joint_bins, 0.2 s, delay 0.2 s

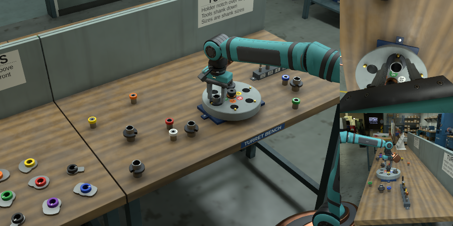R joints -20 -3 106 0 77 81, 591 187 75, 1 0 -100, 88 48 0, 48. Base. Camera -675 1038 1102, 72 -37 -59, -47 -88 -3

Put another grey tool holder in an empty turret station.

121 127 116 128 141 131 112 128 128 128
